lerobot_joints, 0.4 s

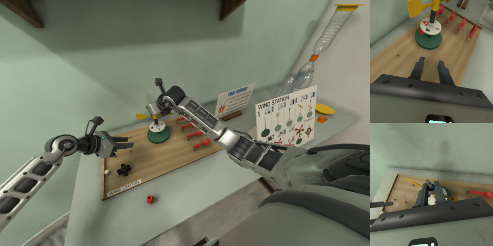R joints 38 19 -31 96 -157 70 16, 606 -109 193, 72 25 -64, 33 -94 0, 16. L joints 42 31 -50 88 -104 53 -35, 524 42 121, 29 -71 -64, -93 -38 0, 35. Torso joints 469. Base. Head -26 43. Camera 115 -36 547, 66 -32 -68, -43 -90 0
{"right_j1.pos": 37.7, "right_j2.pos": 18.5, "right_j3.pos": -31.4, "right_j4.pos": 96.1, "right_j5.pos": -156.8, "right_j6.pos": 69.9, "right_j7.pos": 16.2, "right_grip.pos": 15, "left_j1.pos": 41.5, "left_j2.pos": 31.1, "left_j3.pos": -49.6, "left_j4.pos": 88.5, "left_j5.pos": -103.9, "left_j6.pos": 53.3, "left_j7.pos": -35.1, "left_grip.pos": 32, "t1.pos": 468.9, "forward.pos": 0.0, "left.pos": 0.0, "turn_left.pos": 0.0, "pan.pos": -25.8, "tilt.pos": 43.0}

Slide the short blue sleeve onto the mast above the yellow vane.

{"right_j1.pos": 37.7, "right_j2.pos": 18.5, "right_j3.pos": -31.4, "right_j4.pos": 96.1, "right_j5.pos": -156.7, "right_j6.pos": 69.9, "right_j7.pos": 16.2, "right_grip.pos": 28, "left_j1.pos": 41.5, "left_j2.pos": 31.1, "left_j3.pos": -49.6, "left_j4.pos": 88.5, "left_j5.pos": -103.9, "left_j6.pos": 53.3, "left_j7.pos": -35.1, "left_grip.pos": 59, "t1.pos": 468.8, "forward.pos": -0.1, "left.pos": 0.0, "turn_left.pos": 0.0, "pan.pos": -25.8, "tilt.pos": 43.0}
